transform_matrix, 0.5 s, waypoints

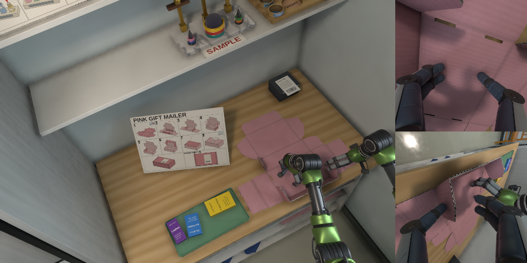R 601 -120 83, 26 70 -67, 0 69 72, 51, tips 0 -36 146, 12 33 146, -12 33 147. L 674 37 19, 0 0 -100, 99 17 0, 60, tips 0 39 145, 12 -38 146, -12 -38 146. Base. Camera 181 512 1411, 55 -13 -83, -42 -90 -14
right matrix: -0.965 0.002 0.261 0.601 0.190 0.690 0.698 -0.120 -0.178 0.724 -0.667 0.083; gripper: 0.051; thumb: 0.000 -0.036 0.146; index: 0.012 0.033 0.146; middle: -0.012 0.033 0.147
left matrix: -0.172 0.985 -0.002 0.674 0.985 0.172 0.002 0.037 0.002 -0.002 -1.000 0.019; gripper: 0.060; thumb: 0.000 0.039 0.145; index: 0.012 -0.038 0.146; middle: -0.012 -0.038 0.146
base: 0.000 0.000 0.000

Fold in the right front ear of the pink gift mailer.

right matrix: -0.982 -0.189 0.006 0.565 -0.114 0.618 0.778 -0.057 -0.151 0.763 -0.629 0.074; gripper: 0.049; thumb: 0.000 -0.034 0.146; middle: -0.012 0.032 0.146
left matrix: -0.176 0.984 0.004 0.673 0.984 0.176 0.002 0.037 0.001 0.004 -1.000 0.008; thumb: 0.000 0.041 0.146; index: 0.012 -0.036 0.148; middle: -0.012 -0.038 0.148
